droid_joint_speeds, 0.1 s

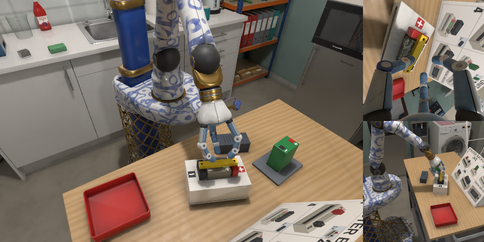R joints 21 7 -5 123 2 18 12, 491 -209 166, 47 -23 -85, 65 -57 51, 42, tips 0 -29 147, 25 14 146, -25 15 146. Torso joints 524. Camera 686 -561 623, -52 54 -66, 72 69 0

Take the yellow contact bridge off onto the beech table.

[0.01, 0.40, -0.01, -0.67, 0.00, 1.01, 0.02, 0.70, 0.000, 0.000, 0.000, 0.000, 0.000, 0.000, 0.000, 0.000, 0.000, 0.000]
